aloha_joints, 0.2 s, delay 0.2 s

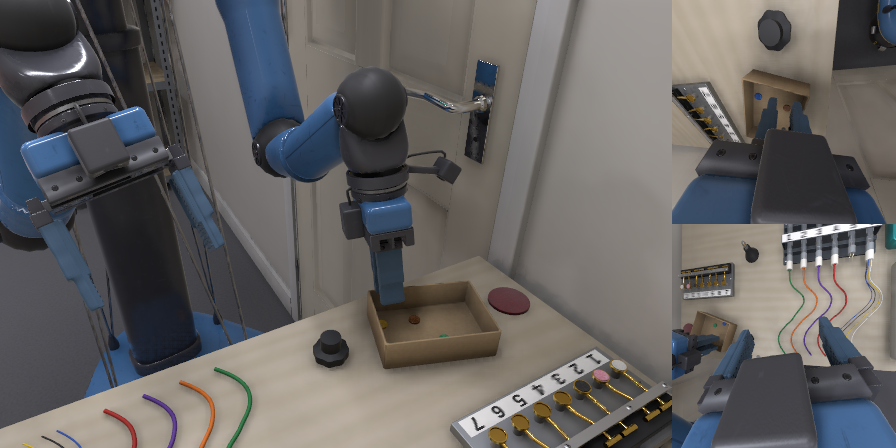R joints -12 20 130 0 -112 12, 557 -114 203, 59 13 -79, 4 -99 -13, 94. L joints -9 22 104 -3 -114 -109, 567 144 65, 20 1 -98, -88 45 -17, 21. Torso joints 590. Camera 916 -186 443, -70 50 -52, 58 81 0
[-0.165, 0.378, 1.810, -0.047, -1.993, -1.895, 0.22, -0.209, 0.349, 2.260, 0.002, -1.956, 0.208, 1.00, 0.590]

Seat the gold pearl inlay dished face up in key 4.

[-0.161, 0.392, 1.746, -0.041, -1.995, -1.895, 0.22, -0.209, 0.350, 2.259, 0.002, -1.955, 0.209, 1.00, 0.590]
